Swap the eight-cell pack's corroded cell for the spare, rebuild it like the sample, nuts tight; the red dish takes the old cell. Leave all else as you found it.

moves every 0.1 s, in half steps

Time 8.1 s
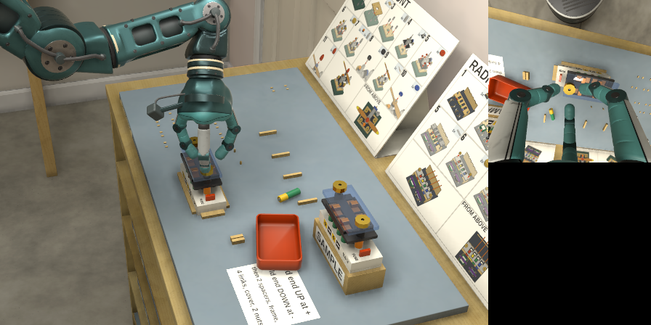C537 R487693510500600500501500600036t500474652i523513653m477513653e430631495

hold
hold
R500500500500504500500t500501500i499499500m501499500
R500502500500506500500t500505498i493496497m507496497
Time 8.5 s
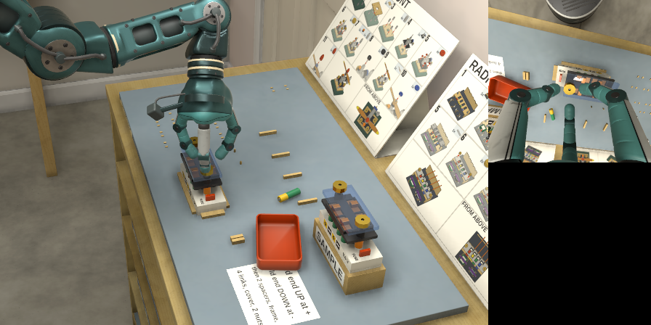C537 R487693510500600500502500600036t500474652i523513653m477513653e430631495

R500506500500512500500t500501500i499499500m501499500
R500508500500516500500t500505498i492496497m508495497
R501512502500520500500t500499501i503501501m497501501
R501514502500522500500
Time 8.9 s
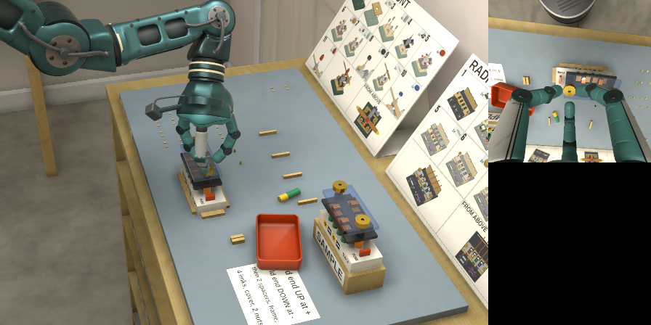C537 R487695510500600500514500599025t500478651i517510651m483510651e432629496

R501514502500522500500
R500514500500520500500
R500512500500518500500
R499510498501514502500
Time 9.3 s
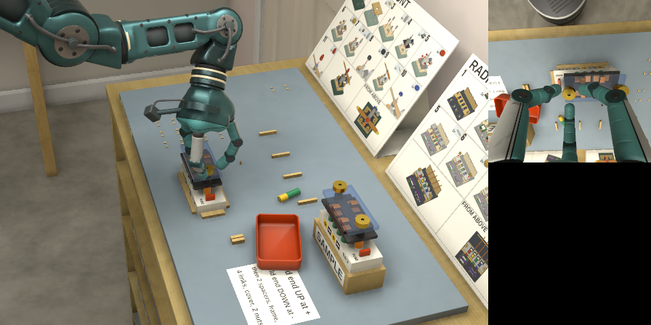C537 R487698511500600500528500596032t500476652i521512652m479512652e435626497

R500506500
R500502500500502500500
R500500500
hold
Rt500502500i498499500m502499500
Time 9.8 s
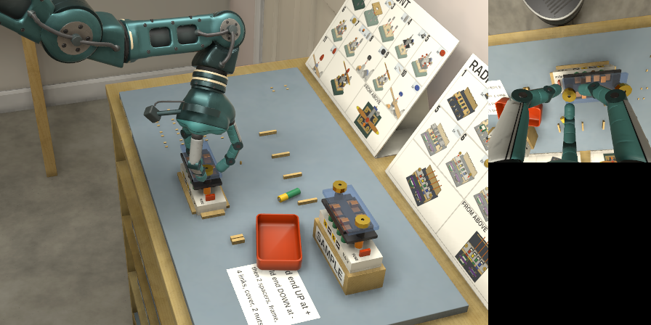C537 R487699510500600500532500595033t500476652i521512652m479512652e436625497

Rt500508500i494496500m506496500
Rt500511500i490494500m510494500
R500502500500498500500t500501500i499499500m501499500
Rt500503498i495497497m505497497
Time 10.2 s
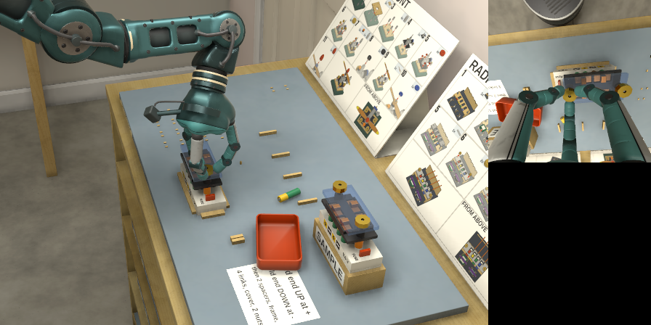C537 R487699510500600500531500595020t500482653i516509653m484509653e436625497

R501504502500494500500t500509495i489494493m511493493
R501502502500484500500t500513493i485491490m516491490
R498502501502446499500t500510495i489493494m512493494
R498500501502408499500t500508496i491494495m510494495
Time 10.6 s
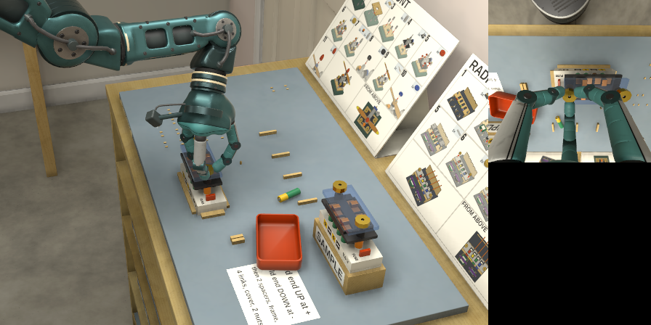C537 R487700510500600500513500599018t500483651i515508651m485508651e433628496

R498500501500392500500m509494495
R498500501500388500500t500510496i489493494m512493494
R498500501500386500500t500511494i487492492m513492492
R498502501499386498500t500512494i486492492m514491491
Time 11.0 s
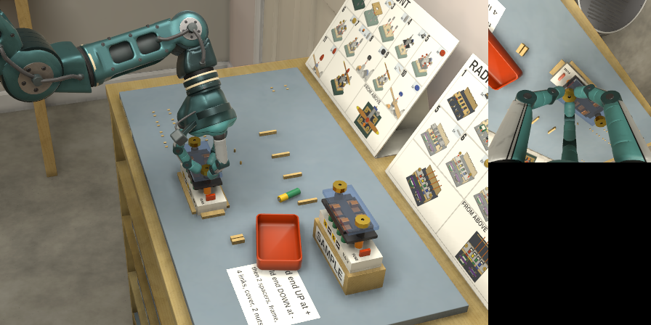C537 R487699511499600501445499584018t500482651i515508651m485509651e420640490

R498502501499388498500m514491492
R498500501502396499500i486491492m513492492
R500500500502434499500
R500500500501476497500
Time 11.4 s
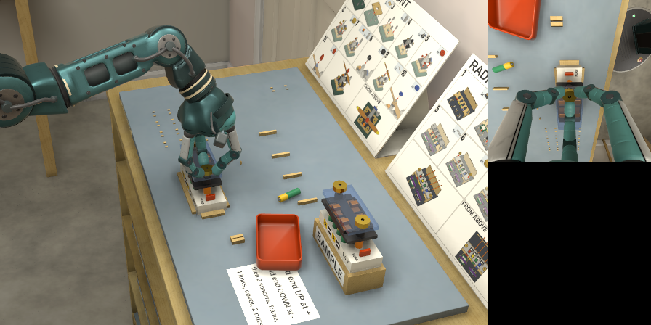C537 R487699510500600500402500519017t500483651i515508651m485508651e412645483

Rt500509496i489493494m511493494
Rt500507497i492494496m508494496
Rt500505498i494496497m506496497
Rt500502499i498498499m502498499
R500498500501502502500t500500499i500500499m500500499
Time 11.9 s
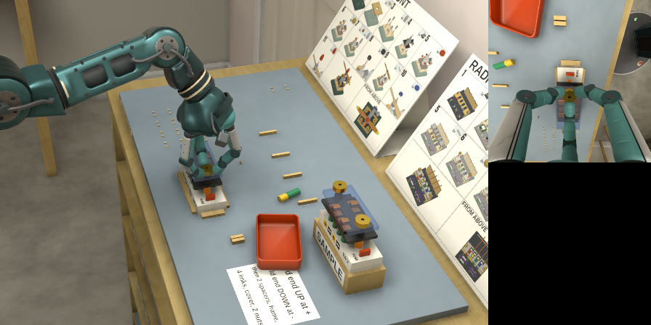C537 R487699510500600500402500518019t500482651i515509651m485509651e411645483

R500498500501506502500t500499500i501500500m499500500
R500500500500516500500t500499500i501501500m499501500
R500500500500552500500t500498500i501501500m499501500
R500500500500590500500
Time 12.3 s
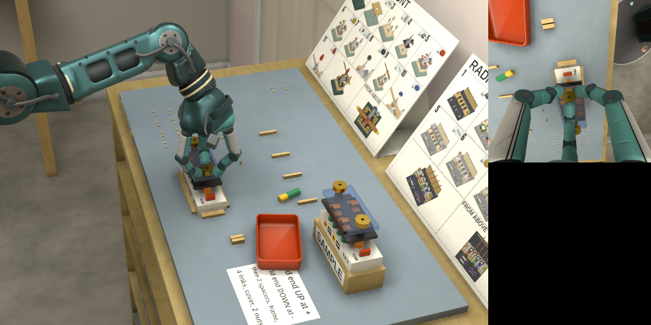C537 R487699510500600501410499544023t500479651i517510651m483510651e413644485

R501500502498608501500
R501500502498612501500t500499500i502501500m498501500
R503498501500612500500t500498501i503501501m497501501
R503498501500612500500t500498501
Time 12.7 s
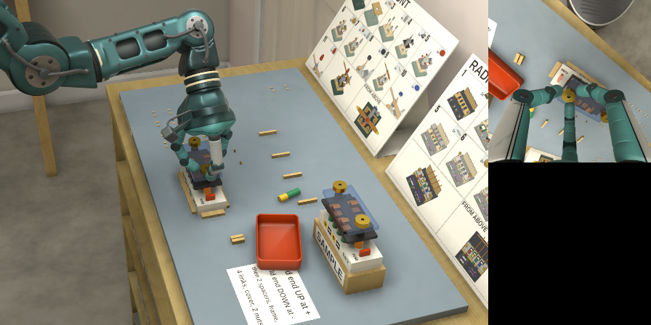C537 R487699511500600501471499596027t500478652i519511651m481511651e424636493

R500498500498612501500t500498501i502501501m498501501
R499498498498604501500
R501498497498566501500t500499500
Ri501501500m499501500
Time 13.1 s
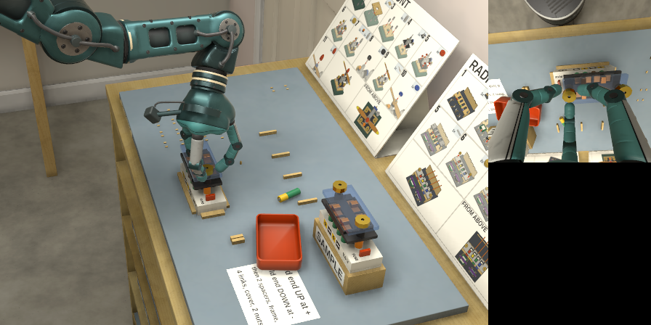C537 R487699510500600499531501595030t500476652i520512652m480512652e436625497

hold
hold
Rt500502500i498499500m502499500
R500502500502498499500t500508500i493496500m507496500
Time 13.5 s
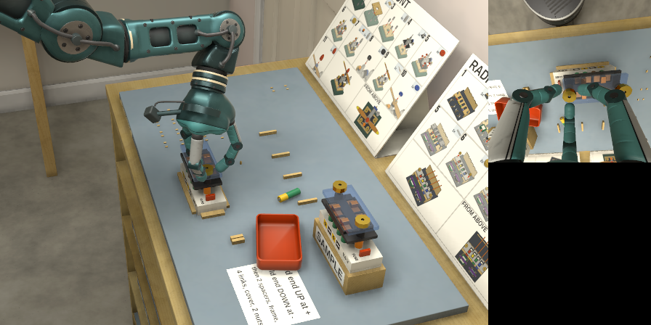C537 R487699510500600500531500595029t500477652i520512652m480512652e437625497

R500502500502494499500t500511500i490494500m510494500
R500500500500482500500t500502499i497498499m503498499
R499500503500446500500t500505497i494496496m507496496
R499502503500410500500t500511493i487492491m513492491
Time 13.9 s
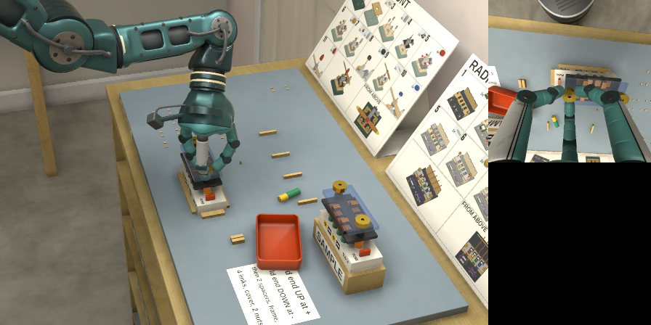C537 R487699510500600500503500600019t500482652i515509652m485509652e433628496

R498500501500392500500t500514493i484491490m516491490
R498500501499388498500t500513494
R497498499499386498500t500512494m514492492
R497498499502386499500
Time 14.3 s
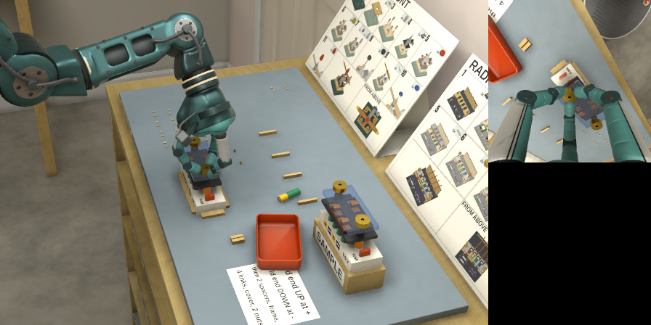C537 R487699510499600500428500570017t500483651i515508651m486508651e419640490

R500500500502388499500
R500500500502388499500
R500498500502390499500
R500498500501396497500
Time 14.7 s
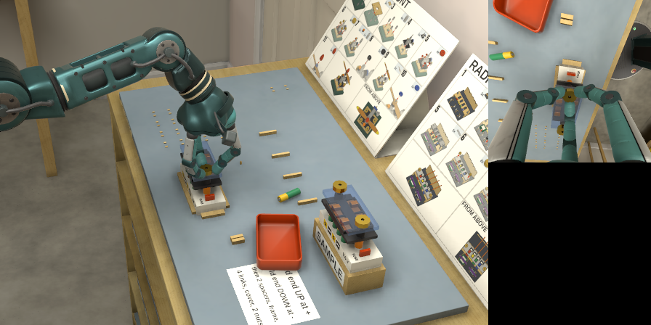C537 R487700510499600500400499496017t500483651i515509651m486508651e411646482

R502498499501432497500
R502498499502474499500
Rt500510495i488492492m512493493
Rt500507497i491494495m508495496
Ri491494495
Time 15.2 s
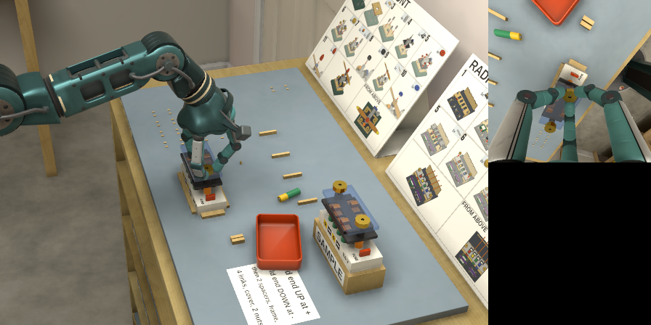C537 R487699510500600500403500475018t500483651i515509651m485508651e410647480

Ri490493495
Ri490493495m509494495
R498498501
hold
Ri490493494m509494495
Ri490493494m508494495
Ri491493494
Rt500504498i495496497m505497497
Rt500501500i499500500m501500500
R500498500500504500500t500499500i501500500m499500500
R500498500500508500500t500498500i501501500m499501500
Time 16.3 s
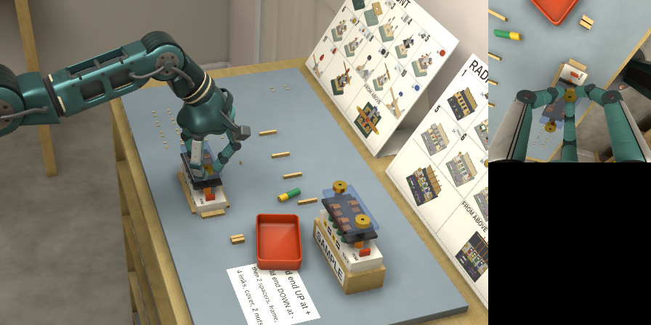C537 R487699510500600500403500476021t500481652i516509652m484509651e409647480

R500500500500528500500t500498500i502501500m498501500
R498500501500566500500t500498500i502501500m498501500
R498500501498596501500t500498500m498501500
R500500500498608501500
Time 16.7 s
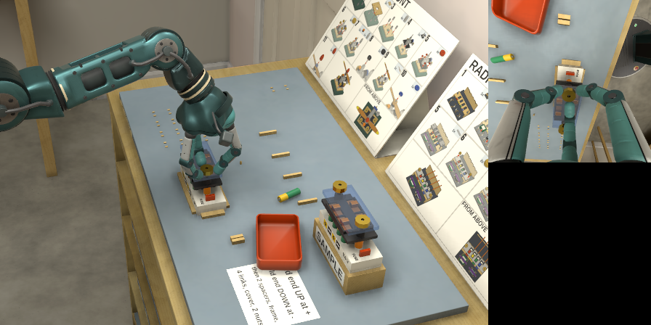C537 R486699510499600500402499519026t500478652i518511652m482510651e411645483

R503500501500612500500m499501500
R503500501499612498500t500499500i501501500m498501500
R503500501499612498500t500498501i502501501m498501501
R501500502500612500500m498501501
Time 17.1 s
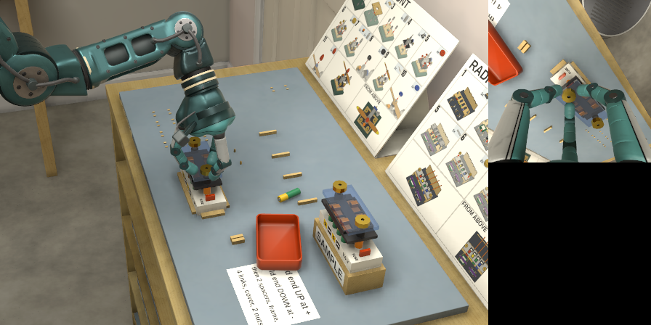C537 R487699510500600500440500580028t500478652i519511652m481511651e421639491

R501498502500612500500
R501500502501614502500t500499500
R502500499499596503500
R501498497498552501500
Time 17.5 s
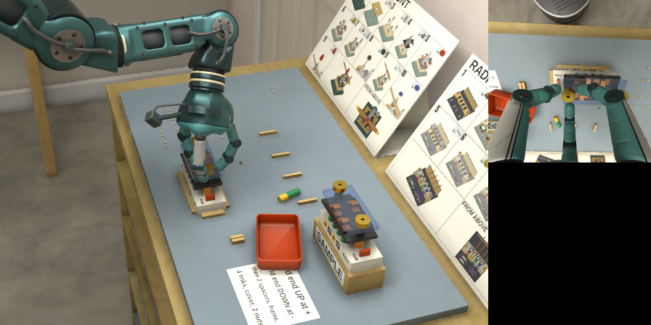C537 R487699511500600500525500597031t500476653i520512652m480512652e435626497

hold
hold
hold
hold
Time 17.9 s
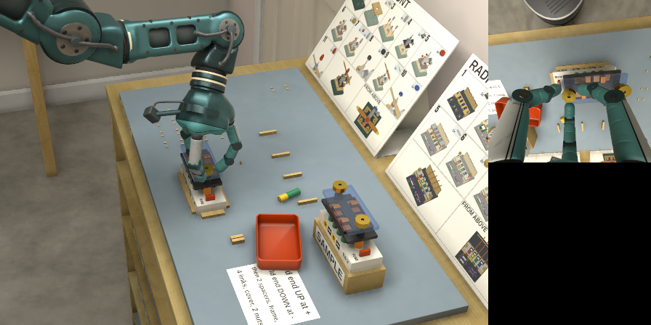C537 R487699510500600500531500595031t500476653i520512652m480512652e436625497

R501502502
R503504501
hold
Ri501501500m499501500
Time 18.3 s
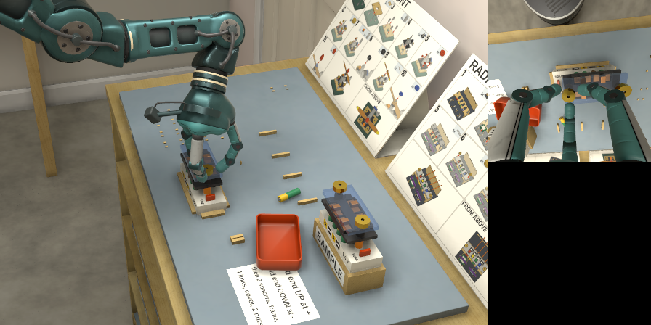C537 R487699511500600500531500595031t500476653i520512652m480512652e436625497

hold
hold
Rt500505500i497498500m503498500
R500500500500498500500t500510500i492495500m508495500
R498500501500494500500t500502499i497498499m503499499
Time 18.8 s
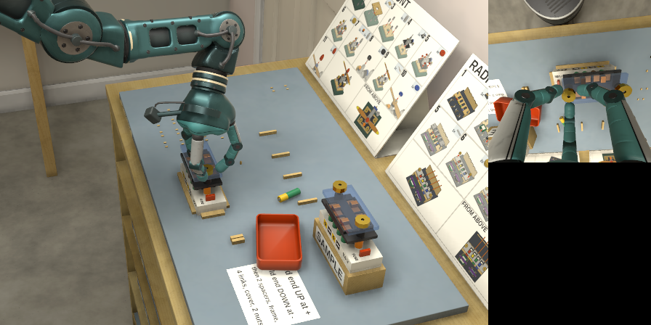C537 R487699511500600500530500595024t500480653i518510652m482510652e436625497

R498500501500484500500t500505497i493496497m507496497
R501502502500446500500t500508495i491495494m509495494
R501500502500410500500t500510495i489494494m511494494
R498498501500392500500t500509496m509495495
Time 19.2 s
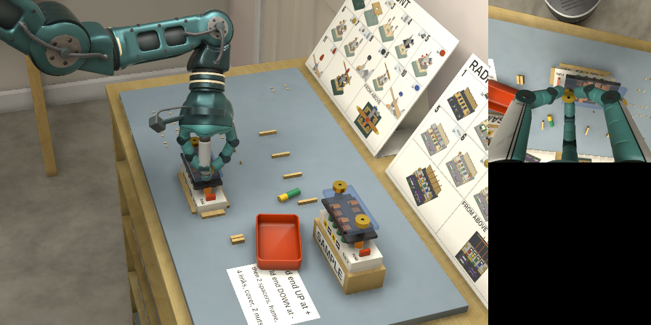C537 R487700511500600500493500600018t500481651i514508650m486508650e430631495

R498498501500388500500m508495496
R500498500500386500500
R500500500502388499500
R500500500502388499500
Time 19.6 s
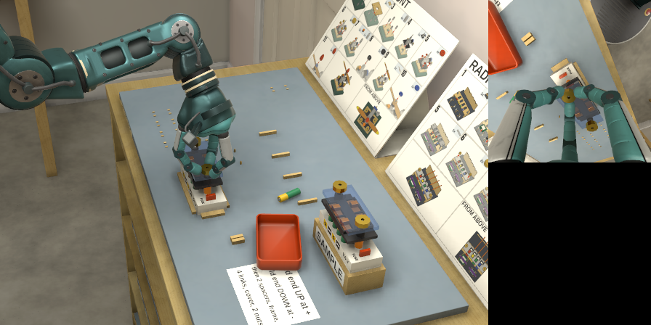C537 R487700511499600500421499562018t500481651i514508650m486508650e417642488

R500498500501388497500
R500498500501390497500
R499500503502396499500i493495497m510493495
R500500511502432499500t500509496i498498499m513492494
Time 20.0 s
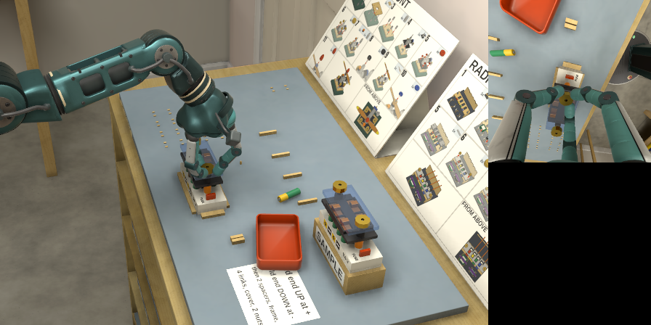C537 R487699508500600499401500487017t500481652i508505647m481511652e410646480

R501502517502472499500t500510496i497499499
R500504520
hold
R501502506500500500500 B500500500
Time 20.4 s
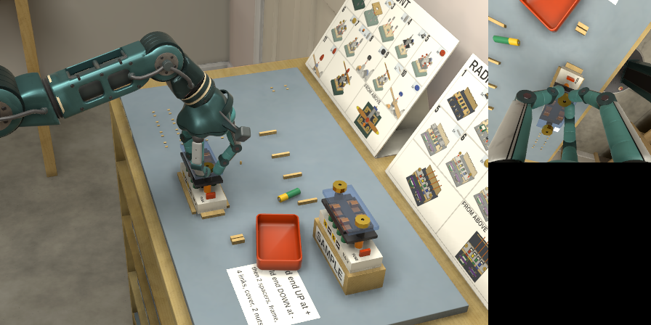C537 R487699508500600498403500476016t500481652i506503647m480511652e409647479

hold
hold
hold
Ri498498499m512493495
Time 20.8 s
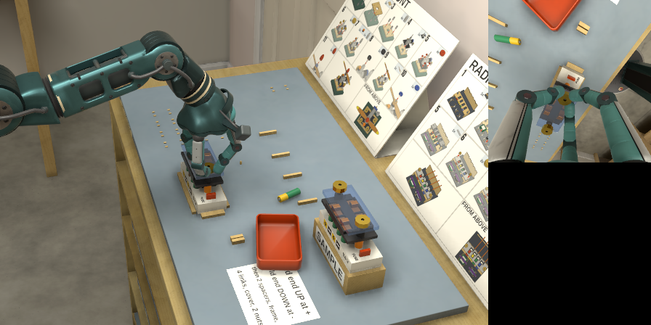C537 R487699509501600498403500476014t500482652i507504647m482510652e409647479

hold
R501500502500500500500
hold
hold
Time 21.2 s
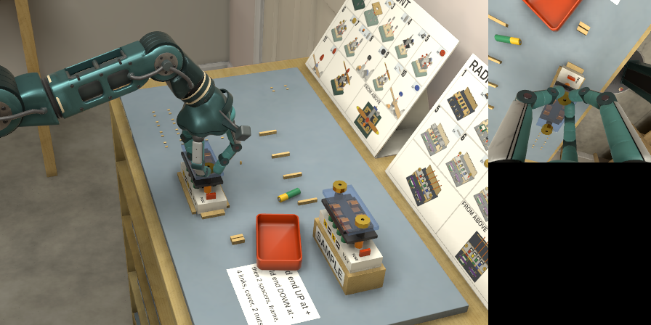C537 R487699508501600498403501475014t500482652i506504647m482510652e409647479

hold
R499504507501502502500t500505498i499499499m508496497
R498504514503502503500t500501500i499500500m502499500
R498504514503506503500t500499500i501500500m499500500
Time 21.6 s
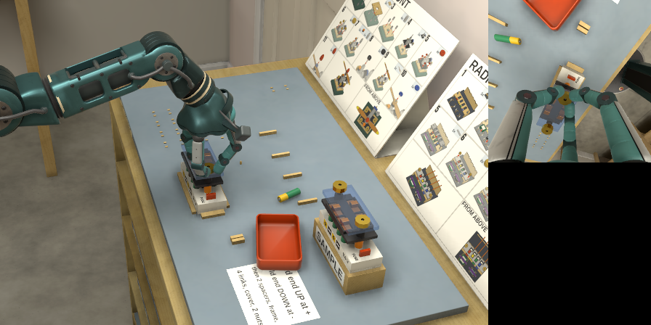C537 R487699509501600499403500476016t500481652i507504648m482510652e409647479

R498504514503516501500t500499500i501500500m498501500
R497506512501552502500t500499499i501500499m498501499
R497504508499588503500t500498500i499500499m498501500
R498504505498608501500t500497500i498499498
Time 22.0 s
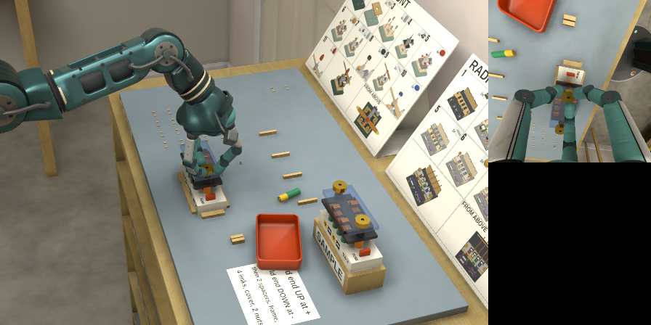C537 R487699510499600500401499511023t500479652i513507649m480511652e411646482

R502504504500612500500i497498498m499500500
R503502503500614500500
R503500503498616501500i496498498
R503500501498616501500
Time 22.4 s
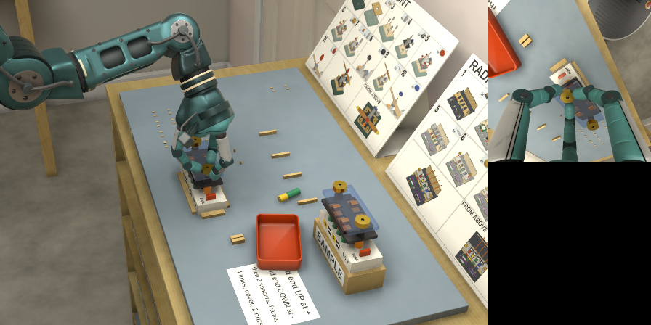C537 R487699511500600502440499580024t500477652i512507648m480512652e420640490

R504500498498616501500i496498498
R503500497496616502500i496498498
R503500497496610502500
R502498495496574502500m499500501
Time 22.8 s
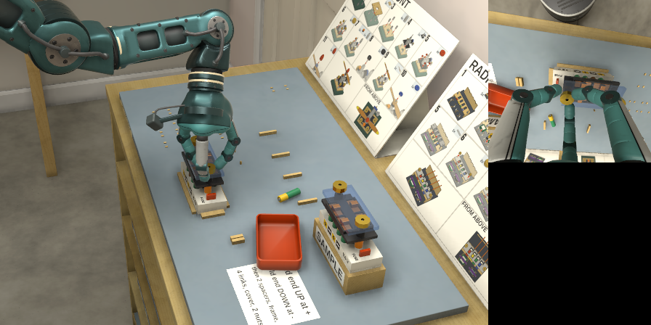C537 R487700511501600501518498598023t500477652i511506647m480511651e433628496

R501498493496532502500
Ri496498499
hold
Rt500502500i506503504m501500501
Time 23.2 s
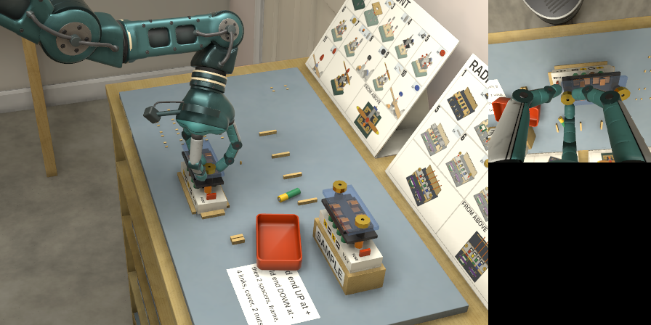C537 R487699511500600501530499595023t500477652i511507648m480512652e436625497

Rt500507500i507504504m506497500
R503502497498500501500t500509500i505503503m507496500
R500502500498494501500t500503499i496498499m505497498
R496500502500486500500t500506496i488493495m509495495
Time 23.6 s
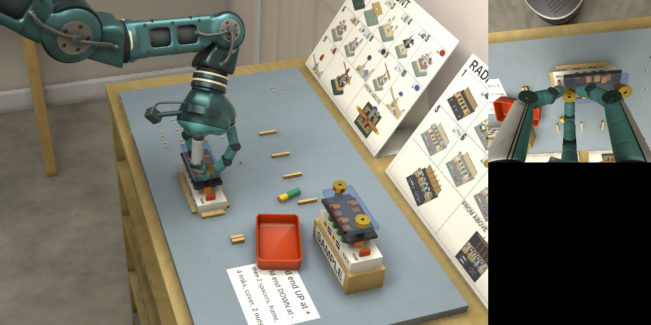C537 R487699511500600500529500596020t500482653i517510652m485509652e436625497

R497502503500452500500t500512493i483490491m514492491
R499500503500412500500t500513493i484490491m516491490
R499500503500392500500m515491491
R499500503500388500500m514491492
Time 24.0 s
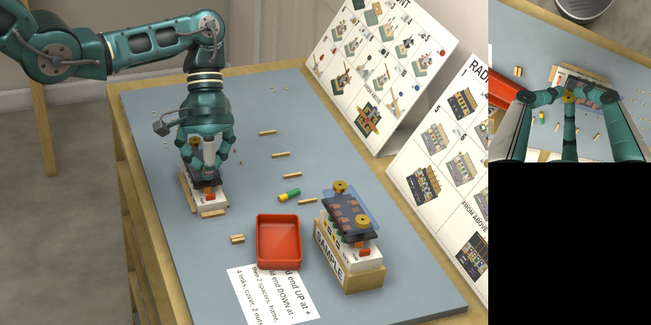C537 R487700511499600500475499597017t500482651i514508651m486508651e426634494

R499498503499388498500m514491492
R499500503501388497500m513491492
R497500503502386499500
R498500505502386499500m512491492
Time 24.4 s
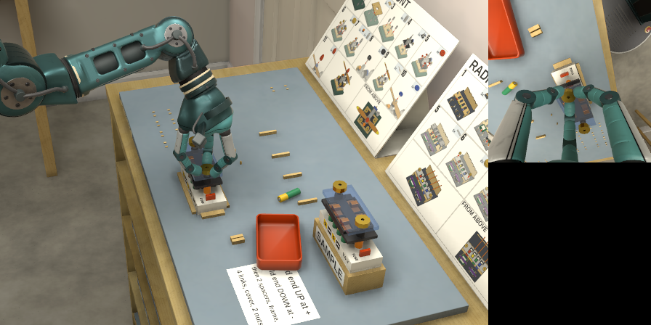C537 R487699511499600500411499546017t500481651i514508651m486508651e414643486

R500500504502390499500m512491492
R500502509502394499500i488492493m514489491
R500502515504426498500i492494495m516488491
R499504522504468500500i491495494m519489490
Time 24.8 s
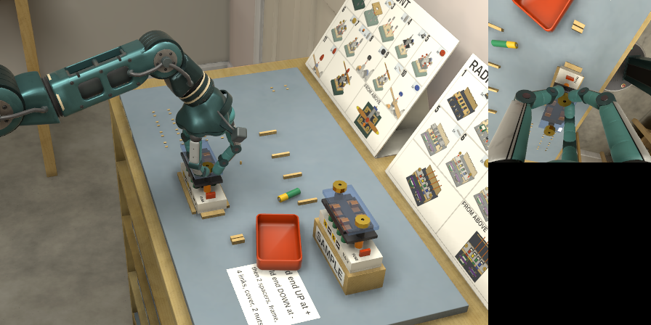C537 R487699508501600498402500479015t500481652i505503647m481511651e409647480

hold
hold
R501502508500500500500 B500500500
hold
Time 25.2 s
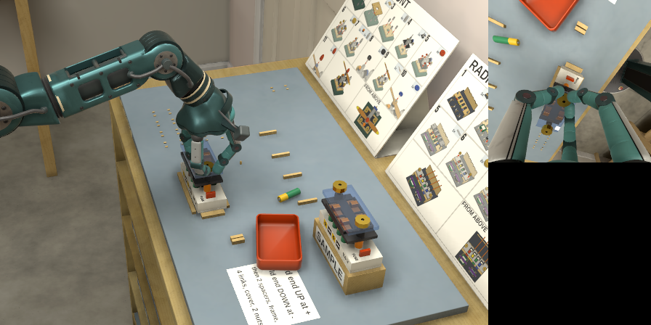C537 R487699508501600498403500477012t500482651i504502646m482510651e409647480

R501504506
Rm518490491
hold
R502500499500500500500 B500500500
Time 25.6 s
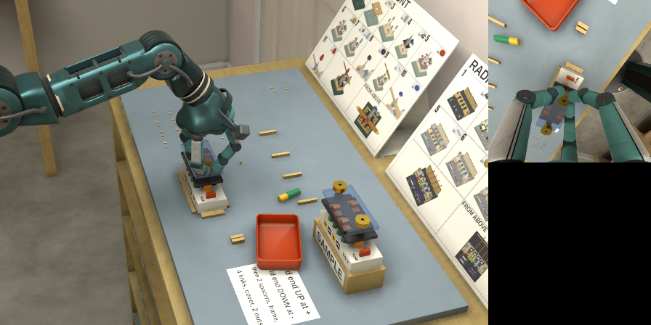C537 R487699508501600498403500476013t500482651i505503646m482510651e409647479

hold
hold
hold
R500500500500500500500
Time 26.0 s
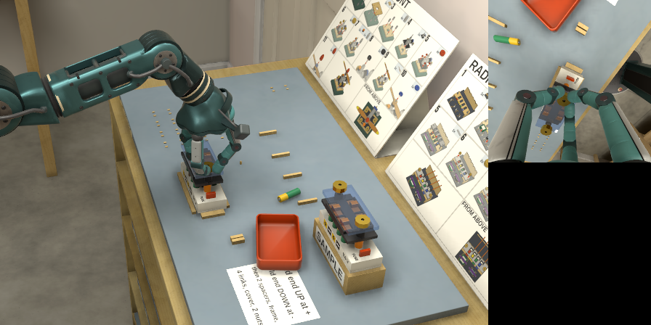C537 R487699508501600497403500476012t500482651i504503646m482510651e409647479

hold
hold
hold
R501500502t500511495m518491491
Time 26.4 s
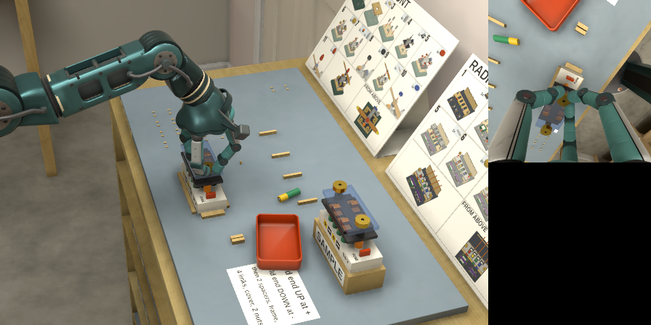C537 R487699508501600497403500476012t500482651i504502646m482510651e409647479

R500502511503500501500t500505497i497498498m509495496
R499504522507502501500t500499500i501500500m500500501
R499506522507506501500m499501500
R499506518503516501500t500499500i499500499m498501500
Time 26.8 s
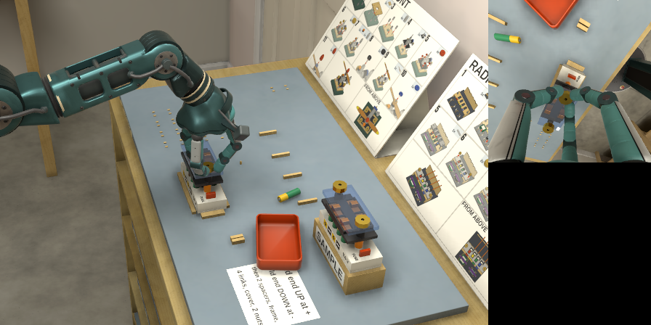C537 R487699509500600500402500478018t500480652i509505648m482510652e409646480

R498506514501550502500t500499500i498499499m498501500
R496506511501586502500t500498500i498499498m498501500
R499504507500606500500i496498497
R502502504500612500500t500499499i494497496m501500500
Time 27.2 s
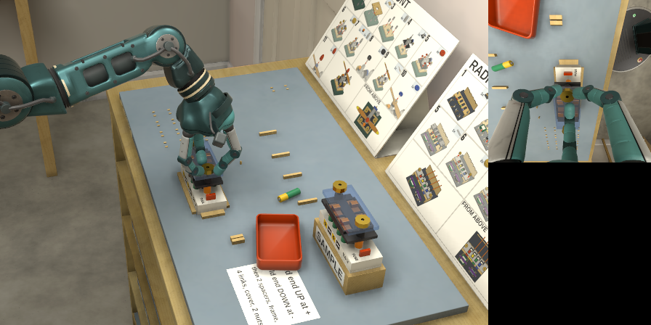C537 R486699511499600500405499531024t500477652i512507649m480512652e412645484

R503502503500614500500t500500499i493496496
R504500500498614501500i493496496
R504500498498614501500i493496496
R502500499498614501500
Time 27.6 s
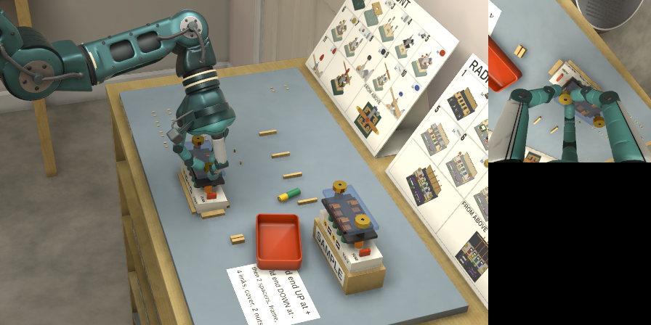C537 R487699511500600501459499591020t500477651i508505646m481511651e423637492

R501502497498614501500t500502500
R502500495496608502500
R500500491496572502500
R500500491499530503500
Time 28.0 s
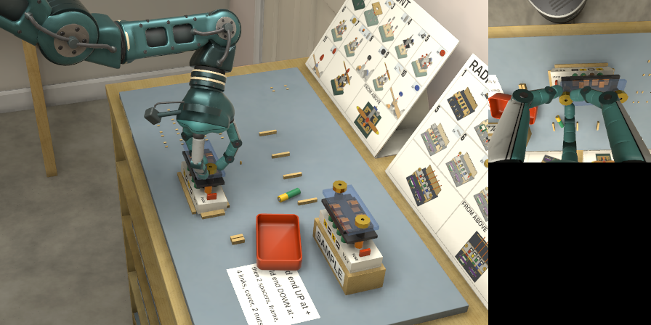C537 R487699512501600500528500596020t500479651i509505647m480511652e435626497

R499500492499508503500
R499500494i494497497
hold
Rm501499499
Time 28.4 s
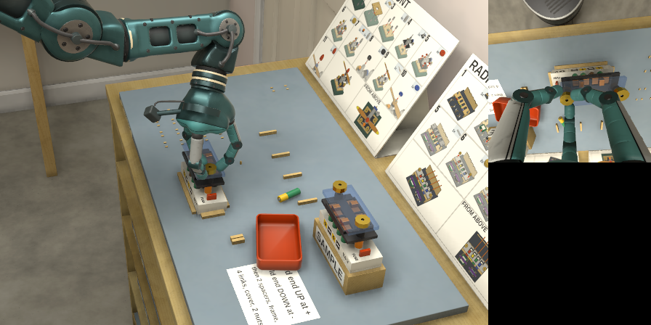C537 R487699511500600500531500595020t500479651i509505647m480512652e436624497

Rt500499501i506503504m499500500
R502500495500500500500t500505501i508505505
R500500496i506504504
R497502499500494500500t500501499i498499500m505497499
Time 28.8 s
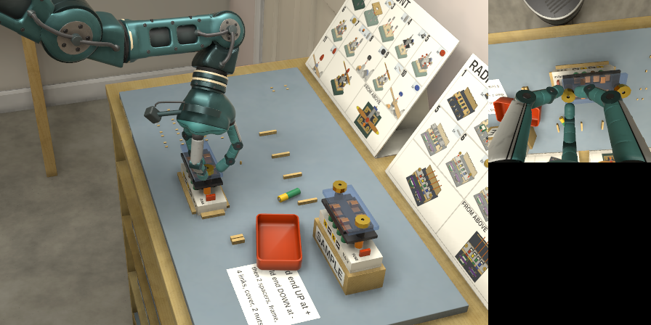C537 R487699511500600500531500595025t500481653i516509652m479512652e436625497

R499502503500486500500t500505496i489494495m512493495
R500502504500450500500t500509494i485492492m515491492
R500500504500412500500t500507496i491495495m509495495
R497500503500392500500t500507497
